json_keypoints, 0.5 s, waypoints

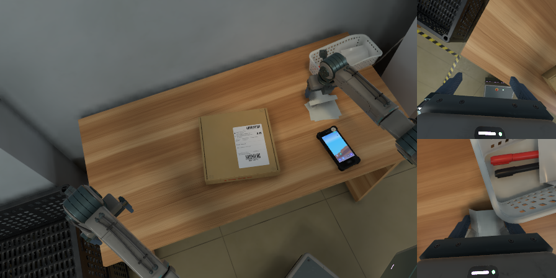R 583 -621 764, 14 -11 -98, -61 -79 0, 76. L 725 239 955, 0 0 -100, 0 -100 0, 110. Camera 312 163 1904, 36 -28 -89, -74 -67 -9
{"right": {"points": [566.4, -607.5, 882.2, 612.3, -582.5, 763.9, 553.4, -658.6, 764.1]}, "left": {"points": [724.9, 239.0, 1075.3, 724.7, 174.3, 955.1, 724.6, 304.3, 955.4]}}

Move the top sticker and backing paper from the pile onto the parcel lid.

{"right": {"points": [566.4, -607.2, 882.2, 607.7, -588.2, 764.0, 558.1, -652.4, 764.2]}, "left": {"points": [724.8, 239.2, 1075.2, 724.7, 174.3, 955.2, 724.6, 304.3, 955.3]}}
